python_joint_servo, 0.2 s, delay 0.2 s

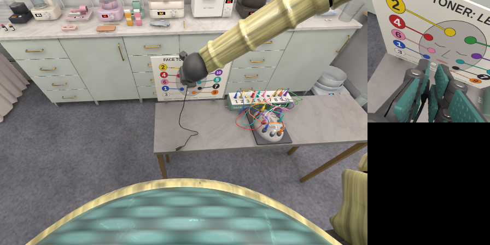R joints 126 22 43 122 50 48 110, 742 -14 304, 66 11 -74, 16 -99 0, 11. Torso joints 789. Base. Camera 124 -1 808, 60 0 -80, 0 -100 0
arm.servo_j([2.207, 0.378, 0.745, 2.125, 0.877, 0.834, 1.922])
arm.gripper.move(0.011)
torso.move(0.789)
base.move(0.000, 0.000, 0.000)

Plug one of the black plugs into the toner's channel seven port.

arm.servo_j([2.416, 0.426, 0.714, 2.047, 1.557, 0.750, 1.393])
arm.gripper.move(0.006)
